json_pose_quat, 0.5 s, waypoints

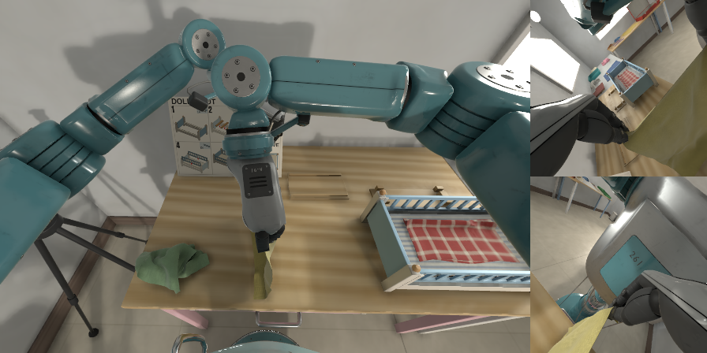R 278 -2 1108, 0 0 -100, -99 -14 0, 0, tips 16 42 125, 21 51 126, 6 46 125. L 498 -1 1109, 0 0 -100, -1 100 0, 0, tips 15 -45 125, 22 -51 126, 5 -47 126. Base. Head 0 49. Camera 127 0 1420, 66 0 -75, 0 -100 0
{"right": {"position": [0.278, -0.002, 1.108], "rotation": [0.001, -0.754, 0.657, 0.001], "gripper": 0.000, "thumb": [0.016, 0.042, 0.125], "index": [0.021, 0.051, 0.126], "middle": [0.006, 0.046, 0.125]}, "left": {"position": [0.498, -0.001, 1.109], "rotation": [0.000, 0.004, -1.000, 0.001], "gripper": 0.000, "thumb": [0.015, -0.045, 0.125], "index": [0.022, -0.051, 0.126], "middle": [0.005, -0.047, 0.126]}, "base": [0.000, 0.000, 0.000], "head": [-0.001, 0.849]}

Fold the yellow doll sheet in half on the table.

{"right": {"position": [0.278, -0.041, 1.070], "rotation": [0.000, -0.754, 0.657, 0.001], "gripper": 0.001, "thumb": [0.018, 0.072, 0.110], "index": [0.019, 0.030, 0.116], "middle": [0.005, 0.037, 0.119]}, "left": {"position": [0.498, -0.040, 1.070], "rotation": [-0.001, 0.004, -1.000, 0.001], "thumb": [0.020, -0.084, 0.104], "index": [0.018, -0.024, 0.112], "middle": [0.006, -0.034, 0.117]}}
